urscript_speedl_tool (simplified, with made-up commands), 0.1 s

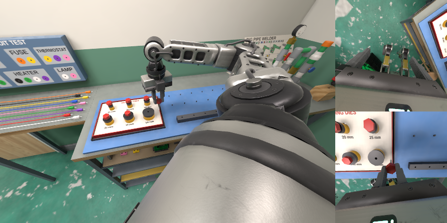R -41 325 387, 0 100 0, 91 0 41, 24. L -338 157 2, 0 100 0, 60 0 80, 110. Base. Head -53 46. Camera 1214, 0 72 70, 100 0 0

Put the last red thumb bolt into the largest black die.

right: speedl(in_tool([0.054, -0.120, -0.004, 0.02, 0.00, -0.65]), a=5)
right: rq_move(253)
left: speedl(in_tool([0.000, 0.000, 0.000, 0.00, 0.00, 0.00]), a=5)
left: rq_move(0)
set_base([0.000, 0.000, 0.00])
set_head([0.00, 0.00])
